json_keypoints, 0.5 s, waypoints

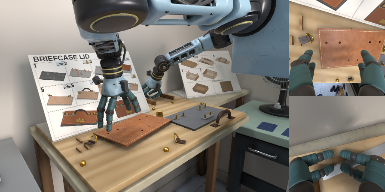R 650 -66 23, 46 1 -89, -21 -97 -12, 12, tips 18 -14 109, 19 14 109, -19 15 109, -19 -14 109. L 360 326 93, 3 -14 -99, 20 -97 15, 112, tips 19 66 131, 19 -66 131, -19 -65 131, -19 66 131. Base. Camera -135 660 314, 72 -64 -26, -67 -75 -1
{"right": {"points": [594.6, -66.7, 130.1, 652.9, -50.1, 25.3, 646.1, -80.9, 21.5], "thumb": [18.5, -13.9, 109.4], "index": [18.6, 14.1, 109.2], "middle": [-18.6, 15.3, 109.3], "ring": [-18.6, -14.1, 108.9]}, "left": {"points": [356.2, 343.7, 211.6, 372.8, 262.6, 102.6, 347.0, 390.3, 83.2], "thumb": [18.6, 65.8, 131.4], "index": [18.6, -65.8, 131.0], "middle": [-18.6, -65.4, 131.4], "ring": [-18.6, 65.8, 130.9]}, "base": [0.0, 0.0, 0.000]}

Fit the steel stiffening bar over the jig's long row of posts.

{"right": {"points": [571.4, -58.2, 132.8, 620.8, -51.5, 22.4, 605.5, -79.3, 18.5], "thumb": [18.5, -14.3, 109.7], "index": [18.6, 13.8, 109.7], "middle": [-18.6, 17.2, 112.0], "ring": [-18.6, -14.4, 109.4]}, "left": {"points": [356.2, 344.0, 211.6, 372.9, 262.8, 102.6, 347.1, 390.5, 83.2], "thumb": [18.6, 66.0, 131.3], "index": [18.6, -65.9, 131.0], "middle": [-18.6, -65.5, 131.5]}}
